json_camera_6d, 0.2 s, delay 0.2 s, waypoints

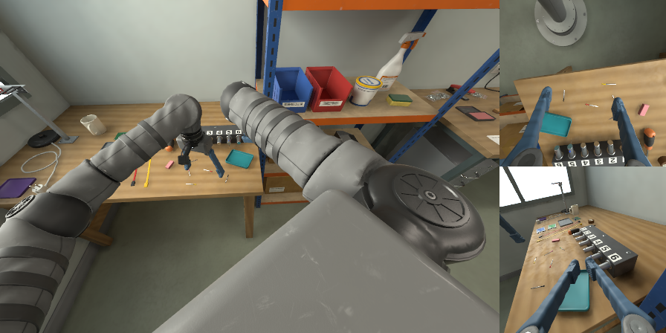R -16 -133 759, -91 3 42, 26 -75 61, 12. L -173 11 634, 0 63 77, -97 -19 16, 124. Camera 621, 0 -63 -78
{"right": {"position": [-0.016, -0.133, 0.759], "rotation": [-0.328, -0.665, -0.671, 0.259, -0.747, 0.613], "gripper": 0.012}, "left": {"position": [-0.173, 0.011, 0.634], "rotation": [-0.250, 0.750, -0.612, -0.968, -0.193, 0.160], "gripper": 0.124}}

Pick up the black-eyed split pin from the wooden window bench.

{"right": {"position": [-0.015, -0.133, 0.760], "rotation": [-0.337, -0.661, -0.671, 0.254, -0.750, 0.611], "gripper": 0.012}, "left": {"position": [-0.153, 0.022, 0.664], "rotation": [-0.254, 0.752, -0.609, -0.967, -0.192, 0.166], "gripper": 0.084}}
